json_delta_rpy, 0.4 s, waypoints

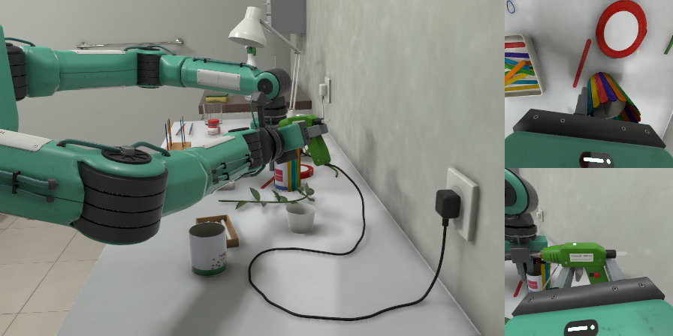R 735 241 182, 68 73 -3, 69 -63 37, 55. L 660 404 58, 1 0 -100, 98 -22 1, 6. Base. Camera 636 -801 438, -3 95 -30, 100 2 -4

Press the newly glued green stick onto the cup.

{"right": {"position": {"x": -0.1, "y": 0.0, "z": 0.3}, "rotation": {"roll": 0.0, "pitch": -0.1, "yaw": 0.1}}, "left": {"position": {"x": 0.6, "y": 2.4, "z": 0.6}, "rotation": {"roll": -0.1, "pitch": 0.1, "yaw": -3.5}}, "base": {"forward": 0.0, "left": -0.1, "turn_left": 0.0}}
